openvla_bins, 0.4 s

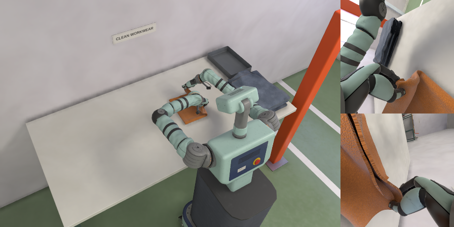R 114 -179 2114, -29 23 93, -91 23 -34, 5, tips 14 33 103, 17 51 105, 3 50 105. L 203 -49 2002, -20 36 91, -89 33 -32, 3, tips 13 -32 103, 18 -49 105, 4 -48 105. Base. Camera 1554, 3 -66 -75

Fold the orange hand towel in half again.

106 144 129 131 134 122 0 128 128 128 128 128 128 128 128 128 106 143 129 132 136 121 0 128 128 128 128 128 128 128 128 128 128 128 128
